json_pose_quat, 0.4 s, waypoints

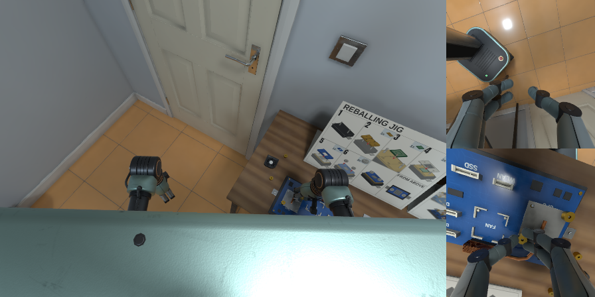R 303 -311 46, 0 0 -100, 19 98 0, 4, tips 0 -11 145, 12 10 146, -12 10 146. L 306 231 82, -3 3 -100, 77 64 -1, 24, tips 0 21 145, 12 -20 147, -12 -20 146. Base. Camera 112 1 872, 44 1 -90, 3 -100 0
{"right": {"position": [0.303, -0.311, 0.046], "rotation": [0.000, 0.093, 0.996, -0.001], "gripper": 0.004, "thumb": [0.000, -0.011, 0.145], "index": [0.012, 0.010, 0.146], "middle": [-0.012, 0.010, 0.146]}, "left": {"position": [0.306, 0.231, 0.082], "rotation": [0.021, -0.422, -0.906, -0.005], "gripper": 0.024, "thumb": [0.000, 0.021, 0.145], "index": [0.012, -0.020, 0.147], "middle": [-0.012, -0.020, 0.146]}, "base": [0.000, 0.000, 0.000]}

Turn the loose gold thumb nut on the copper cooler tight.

{"right": {"position": [0.303, -0.310, 0.047], "rotation": [-0.001, 0.526, 0.850, -0.001], "gripper": 0.000, "thumb": [0.000, -0.003, 0.142], "index": [0.012, 0.003, 0.144], "middle": [-0.012, 0.005, 0.144]}, "left": {"position": [0.306, 0.230, 0.082], "rotation": [0.019, -0.425, -0.905, -0.001], "gripper": 0.023, "middle": [-0.012, -0.020, 0.147]}}
